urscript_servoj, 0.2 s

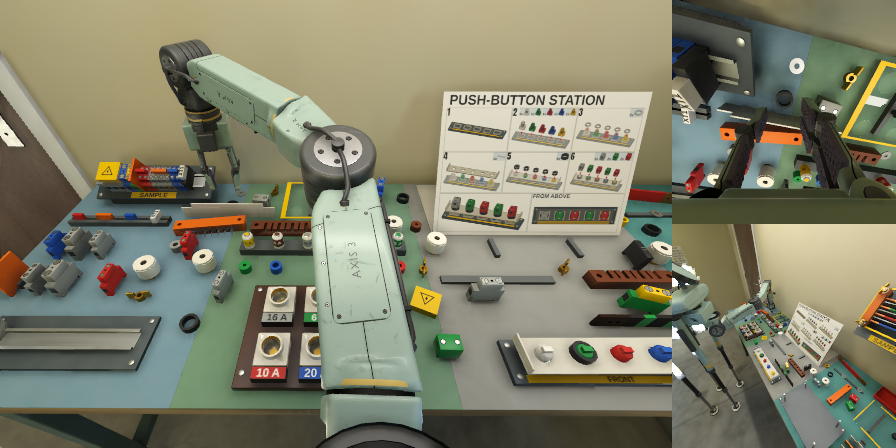R joints -20 105 -90 54 -77 99 41, 663 486 83, -1 0 -100, 56 -83 -1, 43. Torso joints 570. Base. Camera 232 31 484, 67 27 -69, 38 -93 0
servoj([-0.3531, 1.8377, -1.5638, 0.9366, -1.3506, 1.7337, 0.7203])
rq_move(164)
set_torso([0.570])
set_base([0.000, 0.000, 0.0000])

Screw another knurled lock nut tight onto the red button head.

servoj([-0.3462, 1.8247, -1.5696, 0.9496, -1.3561, 1.7193, 0.7233])
rq_move(170)
set_base([0.000, 0.000, 0.0002])
